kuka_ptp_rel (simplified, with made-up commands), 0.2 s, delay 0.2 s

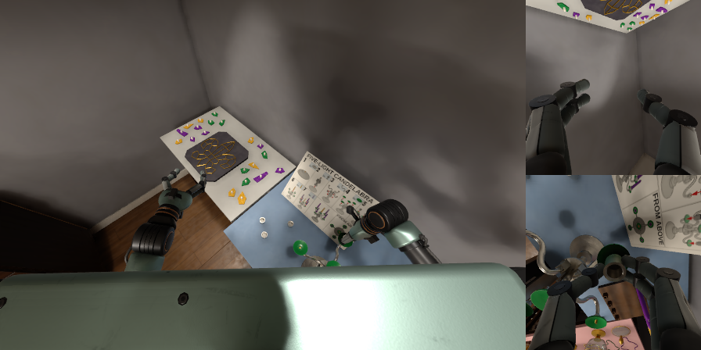R joints -29 38 127 34 -93 87, 266 -329 999, -3 2 -100, 42 -90 -3, 20, tips 0 -19 145, 12 19 145, -12 17 146. L joints -36 12 136 0 -24 -90, 450 243 1177, 96 -8 -25, 13 98 17, 68, tips 0 43 146, 12 -41 147, -12 -42 147. Torso joints 935. Base. Camera 120 -2 1683, 54 -1 -84, -2 -100 0

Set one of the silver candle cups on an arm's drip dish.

R: PTP_REL {A1 0.62, A2 -0.59, A3 -0.28, A4 -0.18, A5 -0.72, A6 23.41}
R: GRIP(4.4)
L: PTP_REL {A1 -0.01, A2 0.11, A3 -0.01, A4 -0.09, A5 0.02, A6 0.19}
L: GRIP(67.8)
